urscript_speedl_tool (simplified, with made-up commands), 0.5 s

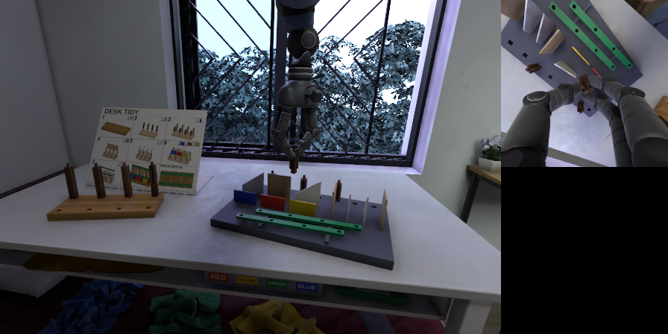R 119 175 686, -2 100 -4, -94 -4 -33, 6, tips 0 -16 176, 15 17 179, -15 7 176. Base. Camera 367, 0 31 95, 100 -1 0

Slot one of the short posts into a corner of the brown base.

speedl(in_tool([-0.067, 0.224, 0.035, -0.02, -0.02, 0.26]), a=5)
rq_move(255)
set_thumb([0.000, 0.000, 0.000])
set_index([0.000, 0.000, 0.000])
set_middle([0.000, 0.000, 0.000])
set_base([0.000, 0.000, 0.000])
